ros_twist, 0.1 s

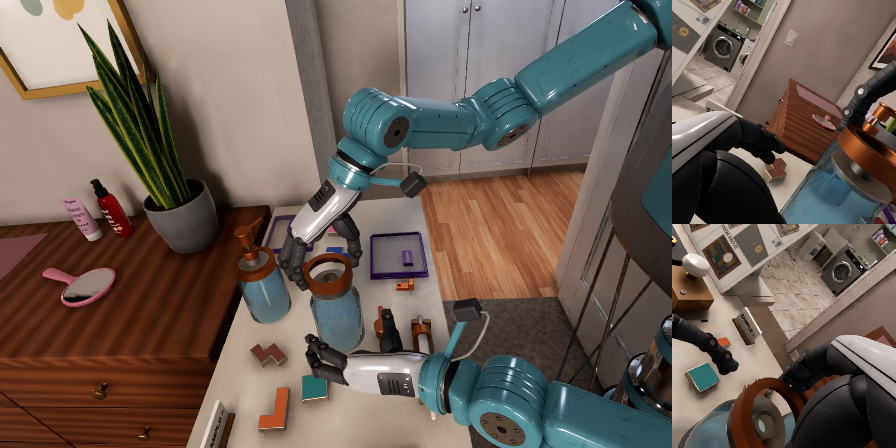R 603 -39 158, 0 0 -100, 94 34 0, 66, tips 15 8 124, 24 89 125, 6 89 125. L 581 22 89, 32 -89 -31, -94 -34 0, 96, tips 15 12 123, 24 -106 124, 6 -106 125. Camera 544 348 521, 7 -80 -59, -99 1 -14

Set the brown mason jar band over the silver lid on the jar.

right_twist: {linear: {x: 0.000, y: 0.001, z: -0.051}, angular: {x: 0.00, y: 0.00, z: 0.00}}
right_gripper: {position: 0.051}
right_thumb: {thumb_x: -0.009, thumb_y: 0.018, thumb_z: 0.000}
right_index: {index_x: 0.000, index_y: 0.000, index_z: 0.000}
right_middle: {middle_x: 0.000, middle_y: -0.011, middle_z: -0.001}
left_twist: {linear: {x: 0.015, y: -0.057, z: -0.022}, angular: {x: 0.00, y: 0.00, z: 0.00}}
left_gripper: {position: 0.096}
left_thumb: {thumb_x: -0.001, thumb_y: -0.029, thumb_z: 0.010}
left_index: {index_x: -0.009, index_y: 0.011, index_z: 0.001}
left_middle: {middle_x: 0.000, middle_y: 0.032, middle_z: 0.000}
